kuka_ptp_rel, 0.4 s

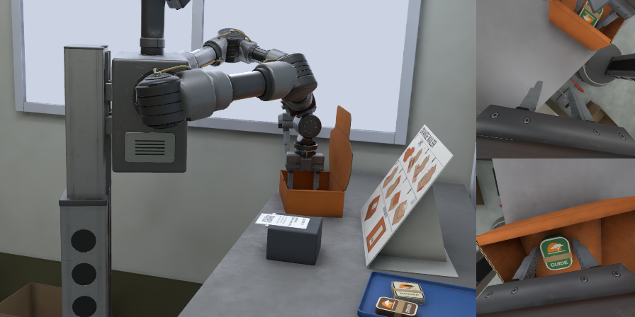R joints 101 -23 -120 63 -64 23 98, 508 119 20, 0 -1 -100, 99 -14 0, 64. L joints 116 47 -124 99 -60 25 63, 533 326 109, 0 -28 -96, -98 -17 5, 50. Torso joints 690. Base. Camera 33 -1552 500, 16 96 -22, 99 -15 4

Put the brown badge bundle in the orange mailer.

R: PTP_REL {A1 6.71, A2 1.74, A3 5.44, A4 3.86, A5 -4.22, A6 3.03, A7 0.93}
